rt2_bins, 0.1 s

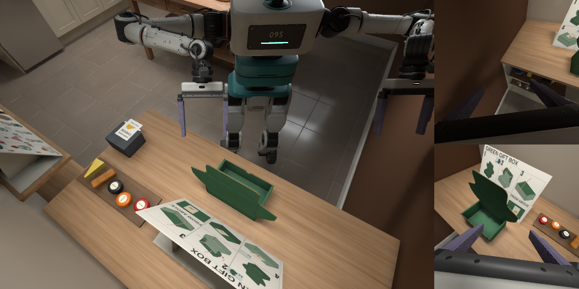R 480 -260 249, 64 0 -76, 0 -100 0, 128. L 480 385 248, 65 0 -76, 0 -100 0, 128. Base. Camera 913 -191 850, -54 -3 -84, -1 100 -3

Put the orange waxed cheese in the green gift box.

0 128 128 128 128 128 128 0 128 128 128 128 128 127 0 141 128 119
